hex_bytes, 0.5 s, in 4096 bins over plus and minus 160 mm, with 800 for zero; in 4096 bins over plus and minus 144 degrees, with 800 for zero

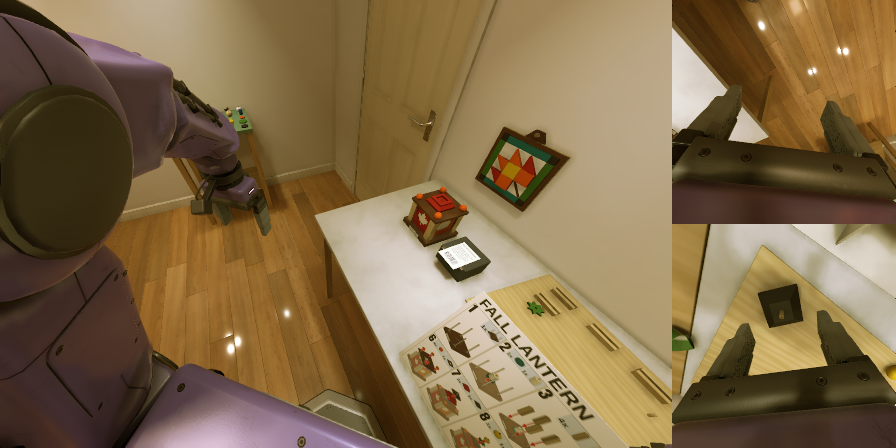R 577 618 -60, 0 100 0, -88 0 47, 74. L -210 383 354, 0 100 0, -95 0 30, 94. Base. Camera 712, 0 74 68, 100 0 0

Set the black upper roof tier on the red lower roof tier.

8037E0AD68008007E735C800800800800800800000800800800
